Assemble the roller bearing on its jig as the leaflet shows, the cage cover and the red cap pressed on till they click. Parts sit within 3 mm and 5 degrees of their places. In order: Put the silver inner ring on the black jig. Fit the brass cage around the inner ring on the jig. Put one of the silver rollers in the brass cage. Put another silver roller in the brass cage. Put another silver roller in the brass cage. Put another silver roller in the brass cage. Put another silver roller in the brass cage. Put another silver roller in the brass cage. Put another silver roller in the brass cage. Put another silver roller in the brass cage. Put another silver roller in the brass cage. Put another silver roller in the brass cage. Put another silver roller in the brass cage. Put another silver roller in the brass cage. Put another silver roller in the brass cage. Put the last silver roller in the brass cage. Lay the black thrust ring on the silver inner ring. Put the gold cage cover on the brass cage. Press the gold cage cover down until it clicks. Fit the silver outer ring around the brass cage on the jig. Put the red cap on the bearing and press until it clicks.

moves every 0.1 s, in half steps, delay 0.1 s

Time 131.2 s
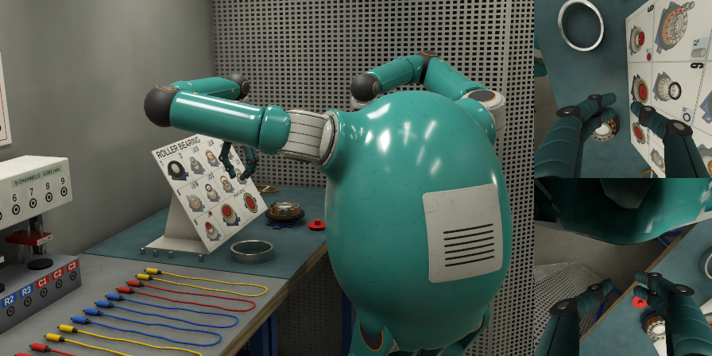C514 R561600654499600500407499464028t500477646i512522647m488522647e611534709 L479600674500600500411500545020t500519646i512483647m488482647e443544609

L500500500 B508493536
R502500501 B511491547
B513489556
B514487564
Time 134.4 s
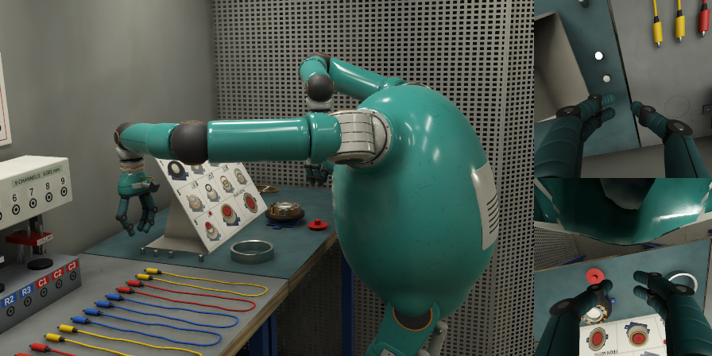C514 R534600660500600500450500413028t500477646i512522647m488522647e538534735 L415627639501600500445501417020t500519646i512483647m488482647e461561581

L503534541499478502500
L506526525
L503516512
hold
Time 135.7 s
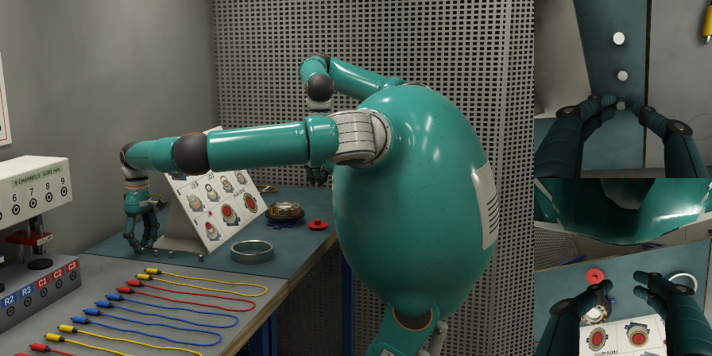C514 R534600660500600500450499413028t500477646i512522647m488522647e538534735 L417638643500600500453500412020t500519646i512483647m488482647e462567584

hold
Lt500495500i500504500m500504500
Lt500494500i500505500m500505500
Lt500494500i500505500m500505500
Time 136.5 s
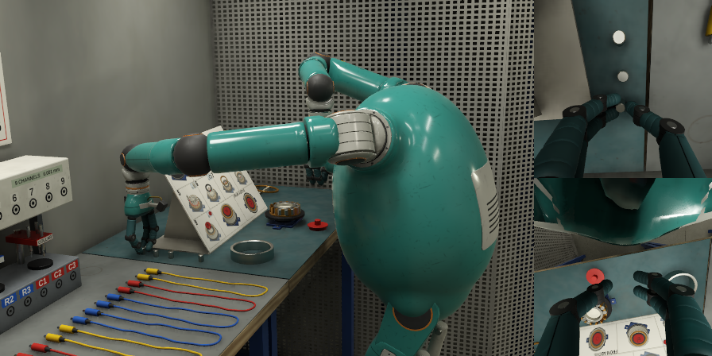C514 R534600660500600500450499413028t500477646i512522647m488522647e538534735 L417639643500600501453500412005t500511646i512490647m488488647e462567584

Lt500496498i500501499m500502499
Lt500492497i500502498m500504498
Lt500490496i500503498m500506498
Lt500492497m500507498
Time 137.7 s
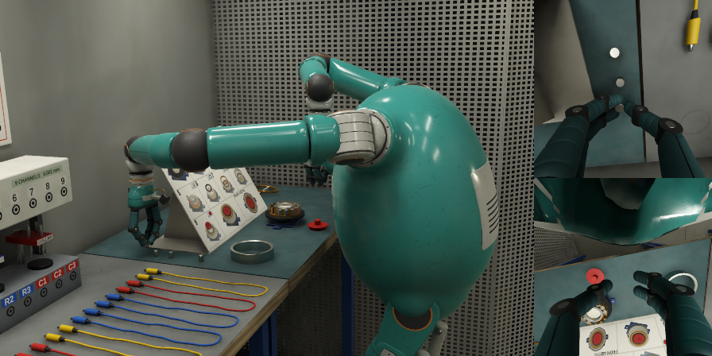C514 R534600660500600500450499413028t500477646i512522647m488522647e538534735 L423630639499600500443500418002t500509645i512492646m488488647e462561573

L576444451500526500500t500493497i500504498m500509497
L582448461498526499500t500492497i500505498
L588458490499528497500t500491496m500510496
L589468522499528497500
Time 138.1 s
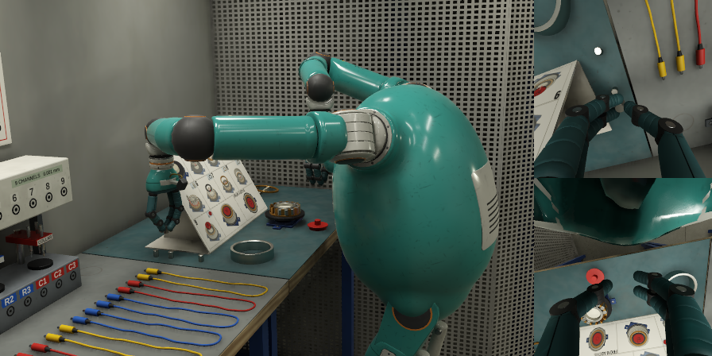C514 R534600660500600500450499413028t500477646i512522647m488522647e538534735 L440619629499600501428499430001t500509645i512493646m488488647e466552559

L581484553498526499500
L570498577498526499500i500503499
L562504589501526498500
L560506590501526498500
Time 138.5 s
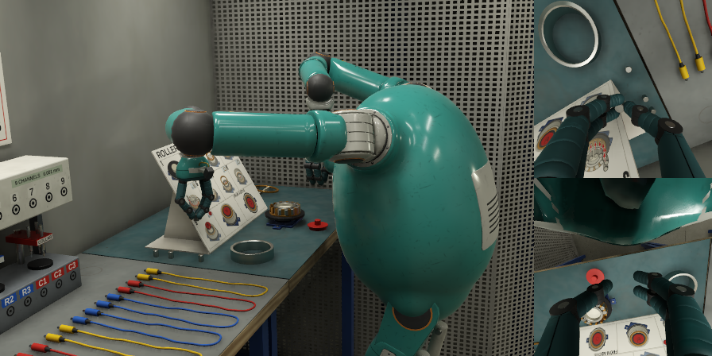C514 R534600660500600500450499413028t500477646i512522647m488522647e538534735 L457616642499600500415499447001t500509645i512494646m488488647e463553570

L560508590500526500500
L560508590500526500500e495506592
L560508590501528498500e501504593
L558508589500528500500
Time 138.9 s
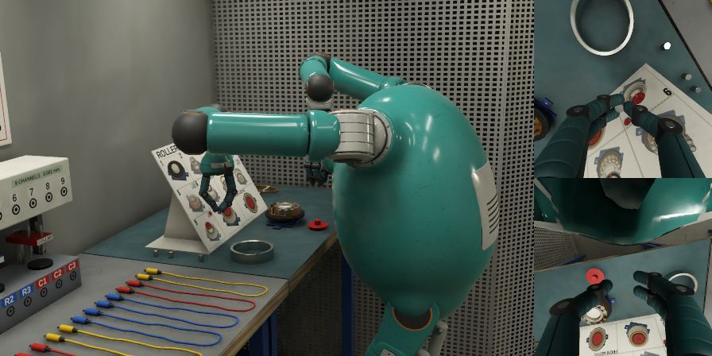C514 R534600660500600500450500413028t500477646i512522647m488522647e538534735 L470617662500600500406500465001t500509645i512494646m488488647e462555590

L558508589500526500500
L561508588500526500500
L561508588502526501500
L560508590502526501500
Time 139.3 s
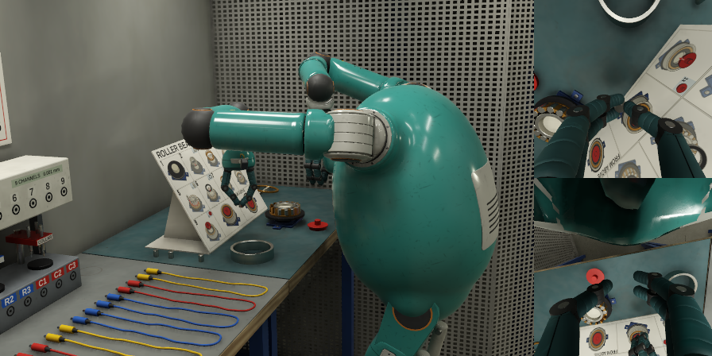C514 R534600660500600500450500413028t500477646i512522647m488522647e538534735 L483619681500600500401500485001t500509645i512494646m488488647e466557611

L558508589500526500500
L558508584500526500500
L551508575502528501500
L541510563503526499500
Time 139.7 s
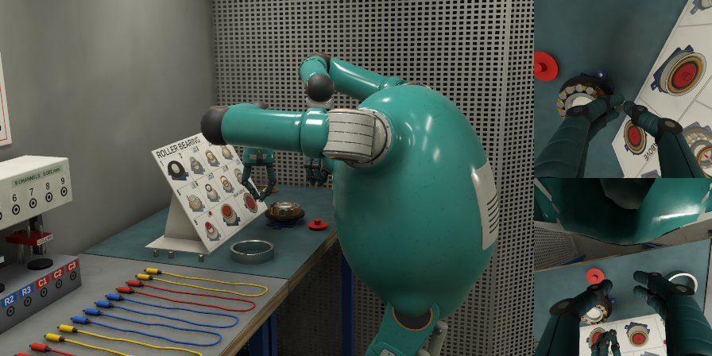C514 R534600660500600500450500413028t500477646i512522647m488522647e538534735 L496621700500600500400500505001t500509645i512494646m488488647e476559630

L529512547
L521512530502504501500
L511508514
Lt500492497i500502499m500511495
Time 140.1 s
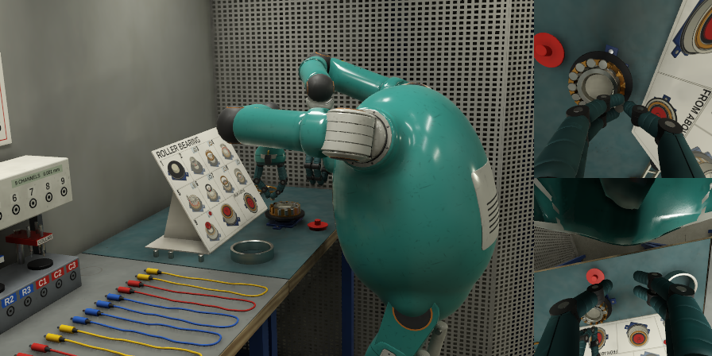C514 R534600660500600500450500413028t500477646i512522647m488522647e538534735 L502624709500600500401500514001t500509645i512494646m488488647e481560637

hold
hold
L499506497
L500510496498500499500
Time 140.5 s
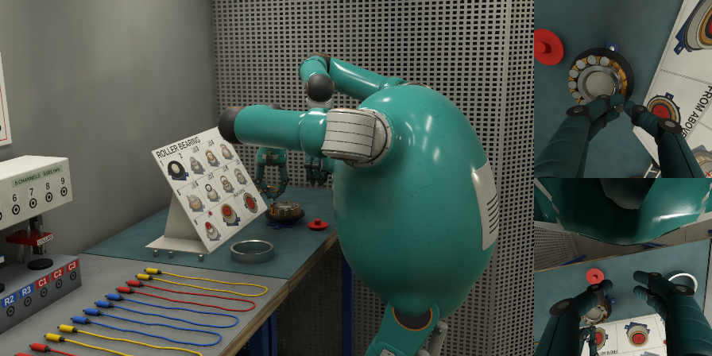C514 R534600660500600500450499413028t500477646i512522647m488522647e538534735 L502624709500600501401500514001t500509646i512494646m488488647e481560637

L499514497
L500516500
hold
hold
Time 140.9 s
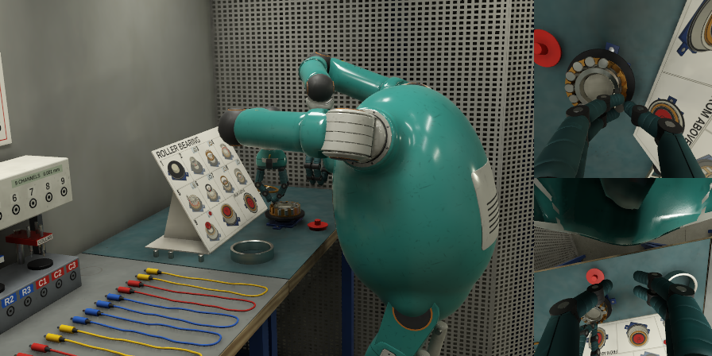C514 R534600660500600500450499413028t500477646i512522647m488522647e538534735 L502627709500600500401500514001t500509646i512494646m488488647e481562637

L500500500
hold
Lt500494497m500508497
Lt500498499i500501500m500503499
L500498500t500501500i500499500m500499500
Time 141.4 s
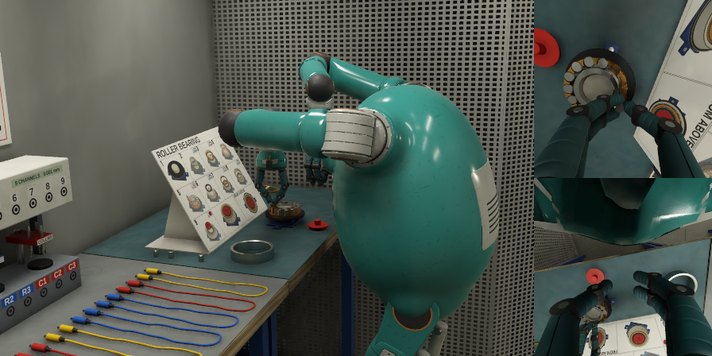C514 R534600660500600500450499413028t500477646i512522647m488522647e538534735 L502627709500600500401500514001t500509646i512494646m488488647e481562637

Lt500502500i500498500m500498500
Lt500503500i500496500m500497500
Lt500504500i500495500m500496500
Lt500508500i500489501m500493500
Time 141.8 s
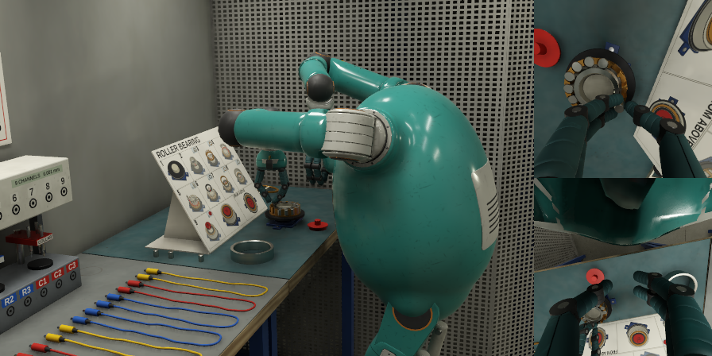C514 R534600660500600500450499413028t500477646i512522647m488522647e538534735 L502627709500600500401500514008t500513646i512490646m488484647e481562637

Li500492501m500496500
Lm500500499
hold
hold
hold
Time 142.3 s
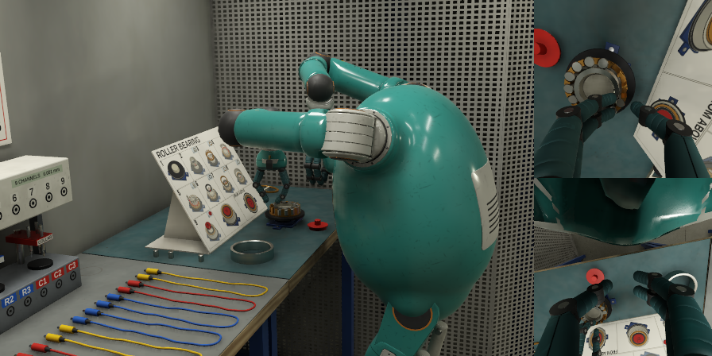C514 R534600660500600500450499413028t500477646i512522647m488522647e538534735 L502627709500600500401500514020t500519646i512483647m488482646e481562637

L500490500
L498482495500498500500
L488478473500490500500
L477482445500480500500
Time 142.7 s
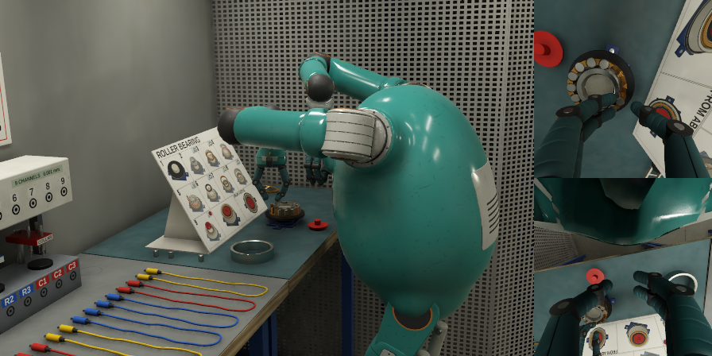C514 R534600660500600500450499413028t500477646i512522647m488522647e538534735 L501624706500600500401500511020t500519646i512483647m488482646e479560635

L467490423500476500500
L463498410500476500500
L460504406498476499500
L458506405498476499500
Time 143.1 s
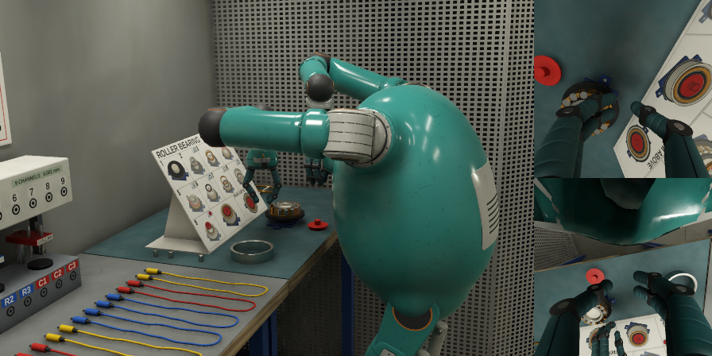C514 R534600660500600499450499413028t500477646i512522647m488522647e538534735 L493623688500600500400500492020t500519646i512483647m488482646e468559617

L459508404498476499500
L461506404498474499500
L461506404498474499500
L459508404500476500500
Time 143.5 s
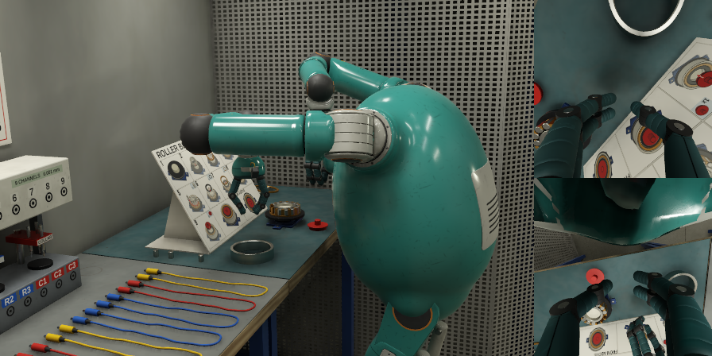C514 R534600660500600499450499413028t500477646i512522647m488522647e538534735 L484624666500600500404500473020t500519646i512483647m488482646e462559595

L458508405500476500500
L461506404498476499500
L461506404498476499500e509486400
L461506404500476500500e515482401
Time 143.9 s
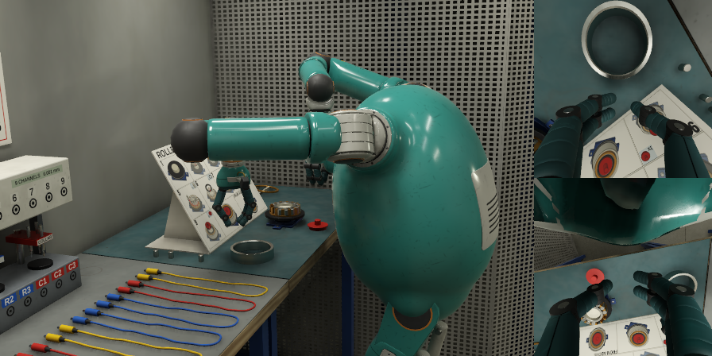C514 R534600660500600499450499413028t500477646i512522647m488522647e538534735 L475626645500600500410500456020t500519646i512483647m488482646e462557572

L458506405500476500500
L455508406498476499500
L441506418498476499500
L428508436500476500500
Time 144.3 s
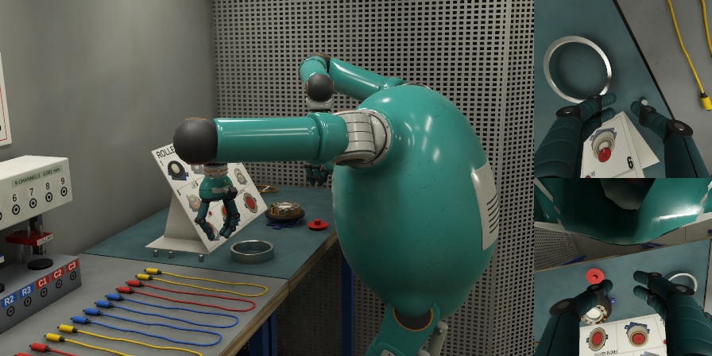C514 R534600660500600500450499413028t500477646i512522647m488522647e538534735 L465627626500600500420500440020t500519646i512483647m488482646e468554552

L412508466500476500500
L403506495500476500500
L401508518500476500500
L402506531499474502500e478512558
